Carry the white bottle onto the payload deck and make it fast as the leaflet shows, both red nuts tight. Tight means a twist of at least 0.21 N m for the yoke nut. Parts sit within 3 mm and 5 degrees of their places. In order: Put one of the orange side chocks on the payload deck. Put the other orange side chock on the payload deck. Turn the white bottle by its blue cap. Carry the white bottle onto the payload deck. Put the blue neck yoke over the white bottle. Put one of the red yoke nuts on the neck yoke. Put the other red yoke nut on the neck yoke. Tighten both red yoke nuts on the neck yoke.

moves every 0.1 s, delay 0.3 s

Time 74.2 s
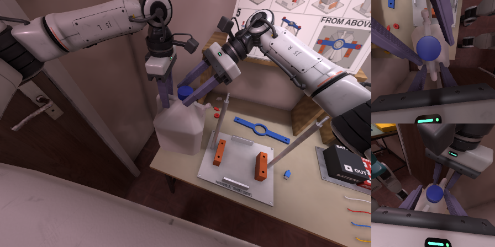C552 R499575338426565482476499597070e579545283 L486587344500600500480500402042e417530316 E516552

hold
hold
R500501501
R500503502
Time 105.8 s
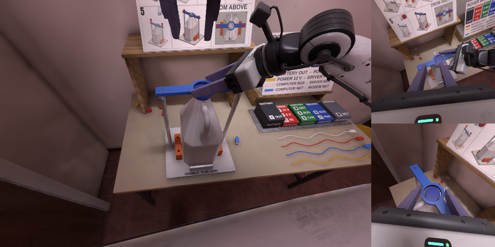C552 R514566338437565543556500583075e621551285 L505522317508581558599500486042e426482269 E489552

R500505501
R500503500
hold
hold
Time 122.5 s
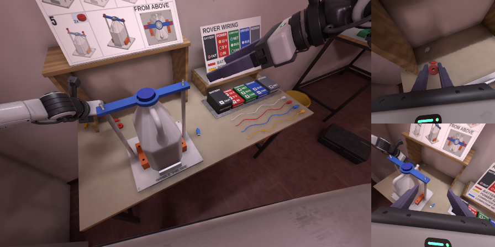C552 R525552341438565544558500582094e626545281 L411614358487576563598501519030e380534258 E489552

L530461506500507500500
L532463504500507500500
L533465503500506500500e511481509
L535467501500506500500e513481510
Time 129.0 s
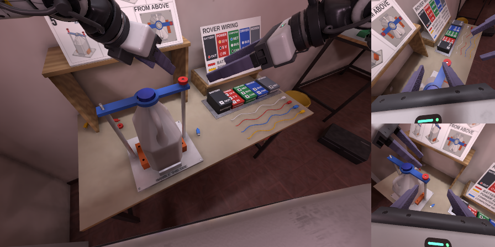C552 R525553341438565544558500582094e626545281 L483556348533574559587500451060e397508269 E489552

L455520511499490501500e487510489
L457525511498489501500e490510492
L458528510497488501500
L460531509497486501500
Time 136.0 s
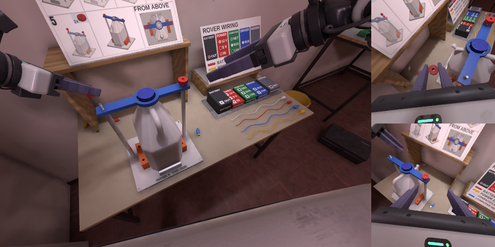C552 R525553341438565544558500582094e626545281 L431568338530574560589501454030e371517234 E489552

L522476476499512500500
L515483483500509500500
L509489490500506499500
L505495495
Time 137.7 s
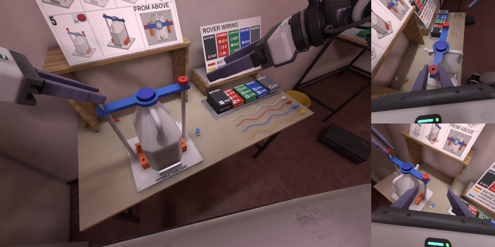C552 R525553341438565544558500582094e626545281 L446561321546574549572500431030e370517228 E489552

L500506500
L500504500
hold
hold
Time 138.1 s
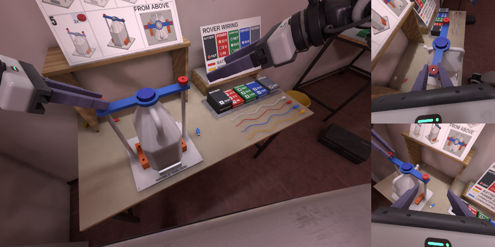C552 R525553341438565544558500582094e626545281 L446566321546574549573500431030e369518228 E489552

L500502500500500501516
hold
hold
L500501501500500500500
hold
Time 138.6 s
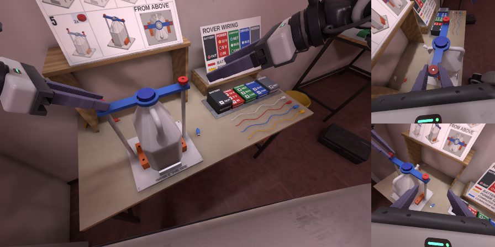C552 R525553341438565544558500582094e626545281 L446566321546574549573500431030e369519228 E489552

hold
hold
hold
R496499499500498500460 L499496499
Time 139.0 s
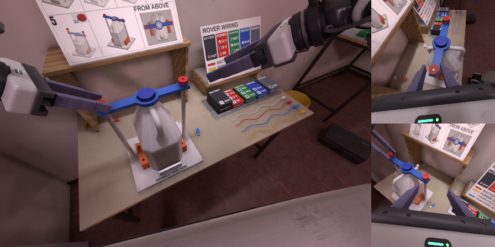C552 R525553341438565544558500582094e626545281 L446567321546574549573500431046e369519229 E489552

R492498498500495500460 L498493497
R486497496501492501460 L496487495
R479495494501489501500 L494483494499500500504
R473494492500485501477 L493482494497498502500
R469494491500483501500 L493484494496497504500
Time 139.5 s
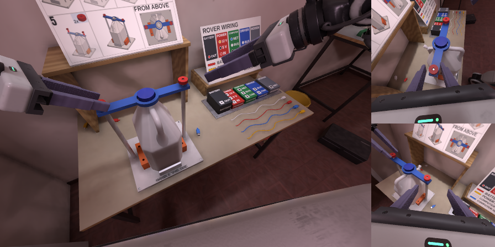C552 R523552340436565541554500584084e625545282 L445565320546574549572501431046e369518228 E489552

R468495491500482500500 L495490496493495506500
R468496490500482499500 L496495497491493507500
R469498491500482498500 L497499498490492508500
R470500490500482496500 L497501499489491508500
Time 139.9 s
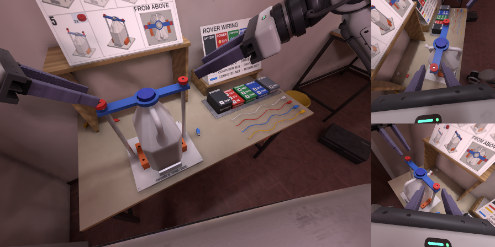C552 R510550337427564525533500594052e617548290 L442557318541578547575500434050e369516226 E489552

R471503491500484494500 L498503500488490508500e516474522
R472506492500485492500 L499503500489489508500
R476508493500487489500 L499503500489488507500
R479510494501489487500 L500504501489488506500
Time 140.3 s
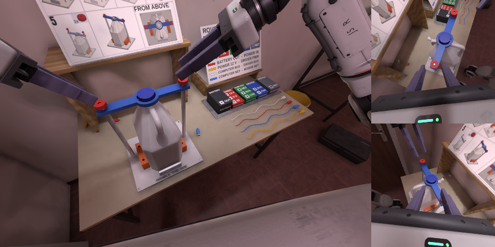C552 R497549332426567504506500600050e603548302 L441557317526589538583500444050e373508234 E489552

R484512497502492485500 L501503502489489505500
R489513500503494484500 L503502502489489505500
R495513502503496483500 L504502502488488504500
R501512505503497483500 L505501502488488504500
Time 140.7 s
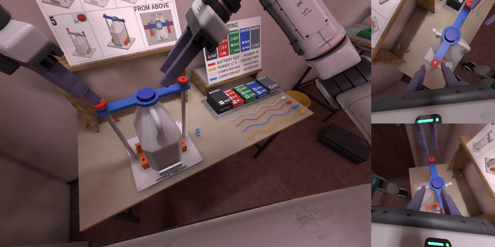C552 R487553330440579492487500599050e587543311 L441558317511596525591500459050e382499244 E489552

R507510509504497483500 L505500503490490503500
R513508512504497482500e483475501 L505500503491492502500
R519505518504497482500e487468499 L503500502493494501500
R523502523505497483500e491466497 L502500501496496501500
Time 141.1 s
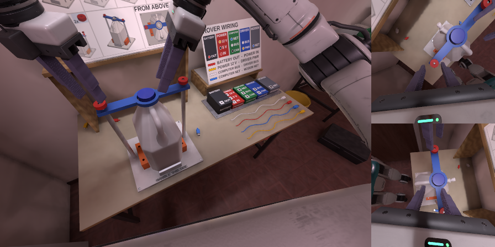C552 R485558331462592492480501598050e573535314 L443559318502600509597500476050e391494254 E489552

R524499524504497485500e493467495
R522497523504497488500e492471495
R516496518503497491500e492481496
R510497512502498494500e494488497
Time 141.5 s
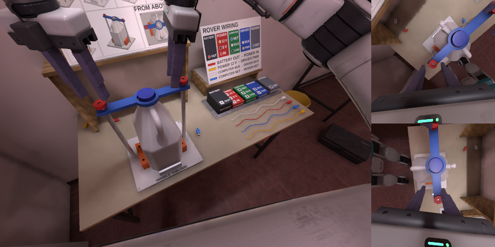C552 R494560339488599497475500597050e567522314 L444559319500600500599500484050e397492260 E489552

R505498506e498493498
hold
R500500500
hold
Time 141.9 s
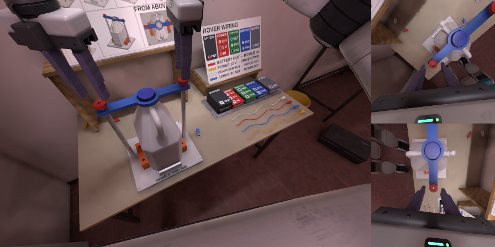C552 R500559346500600500472500596050e564513312 L444559319500600500599500484050e397492260 E489552

hold
hold
R499501500
R499501501
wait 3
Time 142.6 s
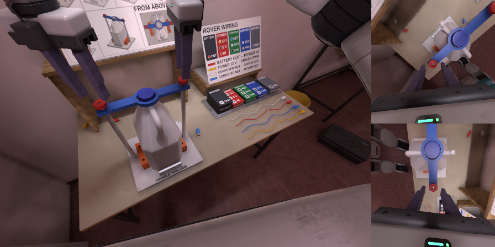C552 R500559346500600500472500596050e564512312 L444559319500600500599500484050e397492260 E489552

R500503500500500500494 L500503500500500500494
R500506500e503497499 L500506500
R500511500e504496499 L500511500
R500514500e504501500 L500515500
R500516500 L500516500
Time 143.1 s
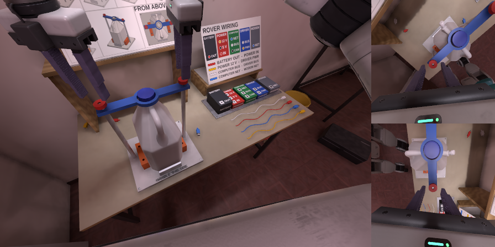C552 R500560347500600500472500596050e564513312 L444559319500600500599500484050e397492260 E489552

R500516500500500500460 L500515500500500500460
R500512500500500500460 L500512500500500500460
R500511501500500500490 L500511500500500500490
R500511501499500500490 L500511500499500500490
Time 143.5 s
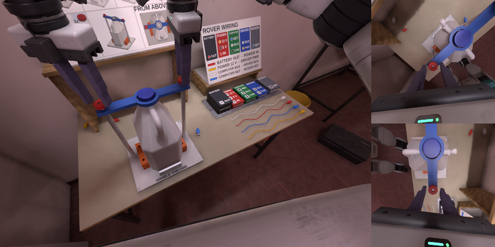C552 R500565347500600500472500596044e565513312 L444565319500600500599500484044e396494261 E489552

R500511501499501500490 L500511500498501500490
R500511501499508499500 L500511500498507500500
R500511501499517499500 L500511500499516500500
R500511501499530500500 L500511500499531500500e498507503
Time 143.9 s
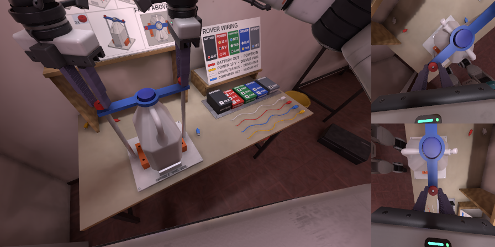C552 R500567347499600501472499596031e565514313 L444566320500600501599500484030e396495262 E489552

R500511500499542500500 L500511500498543500500e497509504
R500511500499548499500 L500511500498549500500e496511505
R500511500499549499500 L500511500498550500500e496512505
R500511500499549500500 L500511500498550500500e497512505
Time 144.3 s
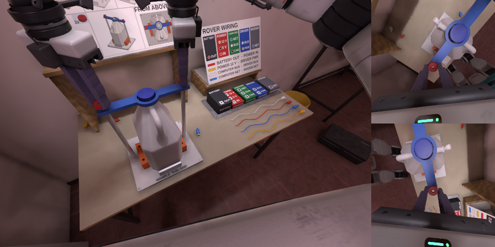C552 R500567347499600501498499600031e566513313 L444566320500600502592501460030e395496262 E489552

R500511500498550500500 L500511500499550501500
R500511500498550500500 L500511500499549501500
R500511500498549500500 L500511500498549500500
R500511500498549500500 L500511500498550500500
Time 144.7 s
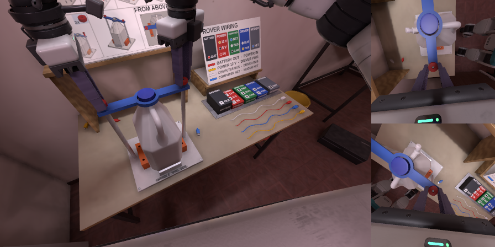C552 R500567347500600501564499576031e566512313 L444566320500600501541501409030e394500263 E489552

R500511500499550500500 L500511500498550500500e498509503
R500511500499550500500 L500511500498550500500e498509503
R500511500498549500500 L500511500499550500500e498510503
R500510500498549500500 L500511500499550500500e498510503
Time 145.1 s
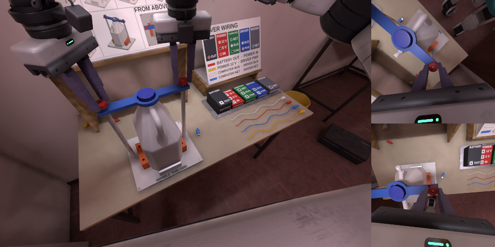C552 R500567347499600501599500513031e566510312 L444566320500600501469501405030e392504265 E489552

R500510500498549500500 L500511500498550501500e499510504
R500510500498549500500 L500511500498550501500e499510504
R500510500499550500500 L500511500499550500500e498510503
R500510500499550500500 L500510500499549500500
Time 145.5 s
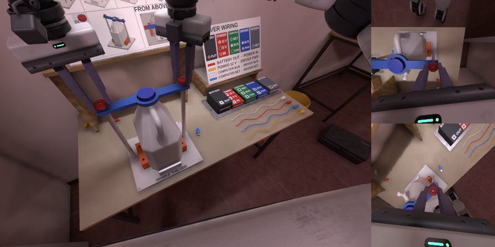C552 R500567347500600501582501443031e566508311 L444566320500600502413501451030e392506265 E489552

R500510500499547500513e500494498 L500510500498547500513
R500510500499536500500 L500510500498537500500
R500510501499524499500 L500510500499524500500
R500506502499512500500 L500507501500512500500
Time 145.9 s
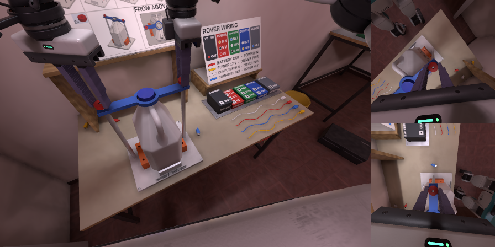C552 R500567347499600501521501402031e566506311 L444566320500600502402500522030e391509266 E489552

hold
hold
hold
hold
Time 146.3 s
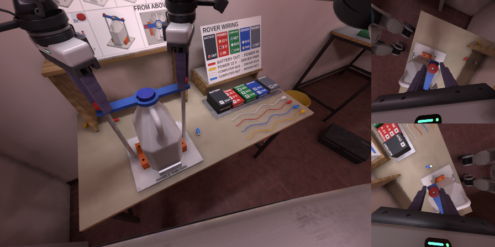C552 R500569347500600500483500401044e565504309 L444569319500600500418500557043e391512266 E489552

hold
hold
R500500500500493500500 L500500500500493500500
R500500500500483500500 L500501500500483500500
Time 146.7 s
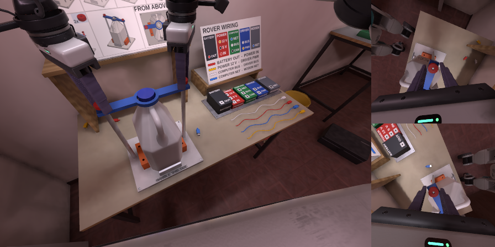C552 R500569347500600500483500402044e565505309 L444569319500600500418500558043e391512266 E489552

R500501500500468500500 L500501500500471500500
R500501500500455500500 L500500500500460500500e502493499
R500500500500449500500 L500500500500455500500
R500500500500448500500 L500500500500455500500
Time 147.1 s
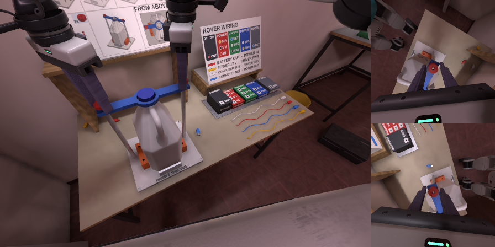C552 R500569347500600500501500400044e566505310 L444569319500600500409500542043e391512266 E489552

R500501500501448500500 L500501500499455500500
R500501500500448500500 L501501500500455500500e502492498
R500500500500448500500 L500500500500454500500
R500500500500448500500 L500500500500454500500
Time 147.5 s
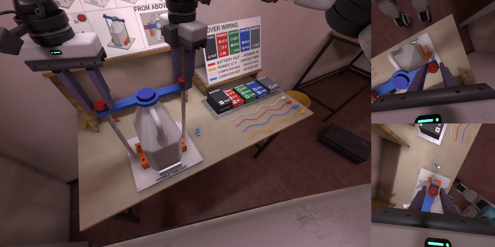C552 R500569347500600500570500428044e566508311 L444569319500600500403500477043e391509265 E489552

R500500500500448500500 L500500500500455500500
R500501500500448500500 L500500500500455500500e502492497
R500500500500447500500 L500500500500454500500
R500500500500447500500 L500500500500454500500
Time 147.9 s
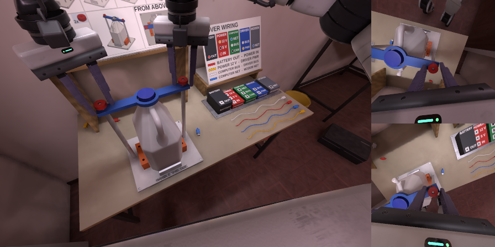C552 R500569347500600500600500499044e566510312 L444569319500600500439500420043e392506265 E489552

R499500500500448500500 L500500500501455500500
R500501500500448500500 L500500500501455500500e502491497
R500500500500448500500 L500500500500455500500
R501500500500448500500 L500500500500454500500
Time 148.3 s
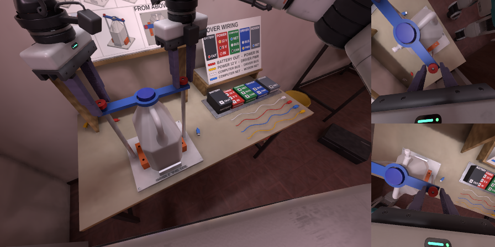C552 R500569347500600500571500571044e566513312 L444569319500600500504500400043e393503264 E489552

R500501500500448500500 L500501500500454500500
R500501500500448500500 L500500500500455500500e504490497
R500500500500448500500 L500500500500455500500
R500500500500448500500 L500500500500454500500
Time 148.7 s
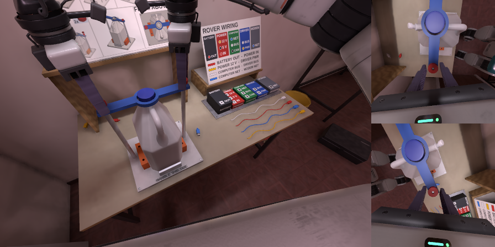C552 R500569347500600500500500600044e566515313 L444569319499600500567500426043e394500263 E489552

R500500500500448500500 L500500500501454500500
R500500500499448500500 L500500500500455500500e505490496
R500500500500448500500e499499500 L500500500500455500500
R500500500500448500500 L500500500500455500500
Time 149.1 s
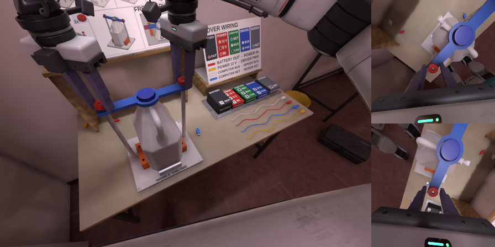C552 R500569347500600500429500570044e566517313 L444569319500600500599500485043e396496262 E489552

R500500500500448500500 L500500500500455500500
R499501500500448500500 L500500500500455500500
R500500500500447500500 L500500500500454500500
R500500500500450500460 L500500500500456500460
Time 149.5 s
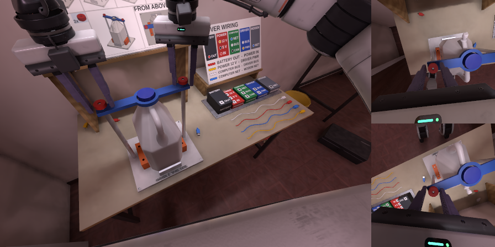C552 R500569347500600500400500499044e566517313 L444569319500600500586500551043e398492260 E489552

R500500500500463500460 L500500500500466500460
R500500500501478500460 L500500500500479500460e500500501
R500500500501496500500 L500500500500497501469
R500500500500513500465 L500500500500513501500
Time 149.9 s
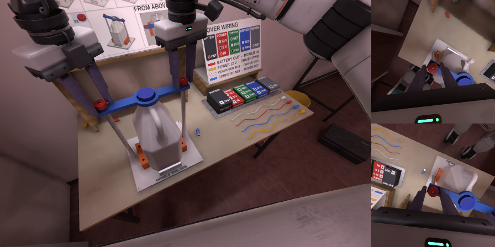C552 R500569347500600500427499431044e565518314 L444569319500600500536500593042e400488259 E489552

R500501500500531500500 L500500500500529500500
R500501500500545500500 L500500500500540500500
R500500500499551500500 L500500500500545500500
R500500500500553500500 L500500500500546500500
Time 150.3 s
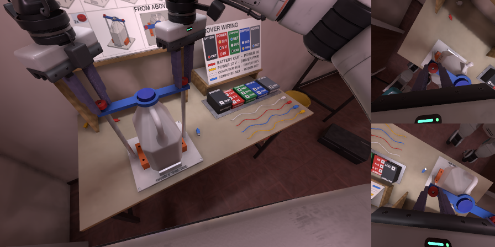C552 R500569347500600500425500433031e566519314 L444569319500600500539500592031e400489259 E489552

R500500500500553500500 L500500500500545500500
R500500500500552500500 L500500500500545500500
R500500500500552500500 L500500500500546500500e497507503
R500500500500552500500 L500500500500546500500
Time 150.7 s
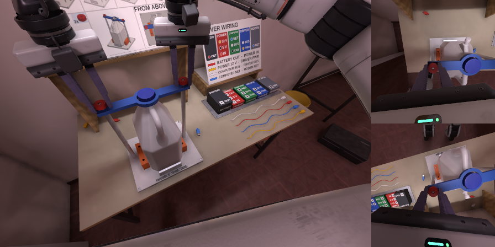C552 R500569347500600500400500504031e566518313 L444569319500600500588500547031e397494261 E489552

R500500500500552500500e501494498 L500500500500545500500
R500500500500552500500 L500500500500545500500
R500500500500552500500 L500500500500546500500
R500500500500553500500 L500500500500546500500e499506503
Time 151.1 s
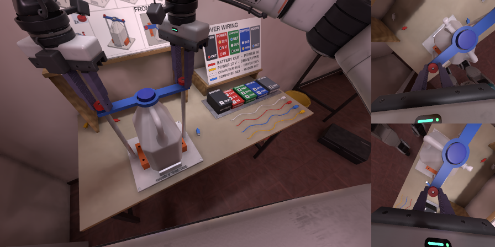C552 R500569347500600500432500574031e566517313 L444569319500600500598500480031e395498262 E489552

R500500500500553500500 L501500500500545500500
R500500500500552500500 L501500500500545500500
R500500501500552500500 L501500500500546500500
R500500501500552500500 L501500500500546500500e499504502
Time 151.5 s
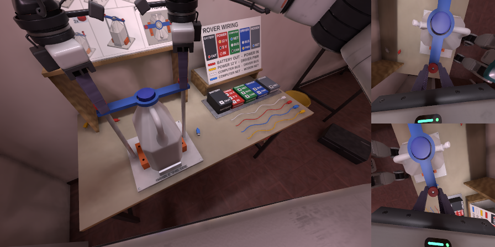C552 R500569346500600500505500600031e566514313 L444569319500600500563500423031e393501263 E489552

R500500501500552500500 L501500500500546500500e500499500
R500500501500553500500 L501500500500546500500
R500500501500553500500 L501500500500546500500
R500500501501552500500 L501500500500545500500
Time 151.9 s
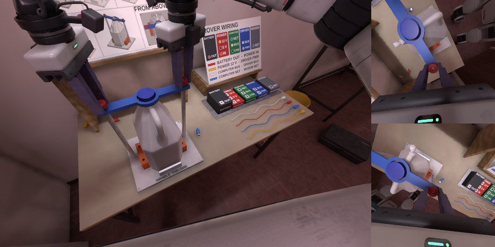C552 R500569346500600500574500567031e566513312 L444569319500600500499500400031e393504264 E489552

R500500501501552500500e500492497 L501500500500545500500e498505501
R500500501500552500500 L501500500500546500500
R500500501500552500500 L501499500500546500500
R500500501500552500500 L501499500500545500500
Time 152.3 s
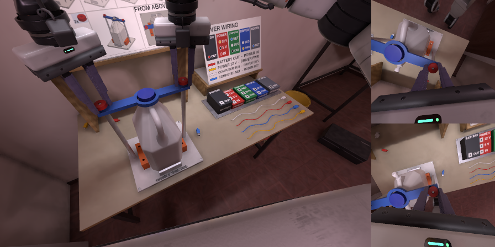C552 R500569346500600500600500495031e566512312 L444569319500600500436500423031e392507265 E489552

R500500501500553500500 L501499500500545500500e499504501
R500500501500553500500 L500499500500546500500
R500500501500552500500 L500499500500546500500
R500499501500550500513 L500499500500544500513
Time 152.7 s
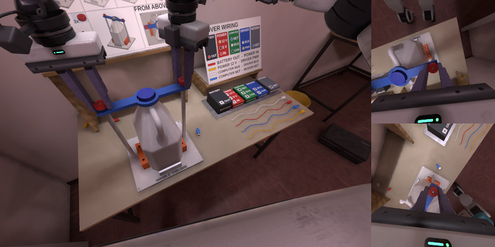C552 R500569346500600500566500425031e566509311 L444569319500600500402500481031e392509266 E489552

R501499501500538500500 L500499500500534500500e500502501
R501499501500523500500 L500499500500522500500
R501499500500511499500 L500499500500511500500
hold
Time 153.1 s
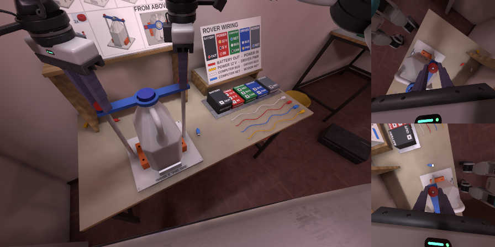C552 R500569346500600500497500400031e566506310 L444569319500600500411500546031e391512266 E489552

R500500500500500500500
hold
hold
hold
R500500500500493500500 L500500499500492500500
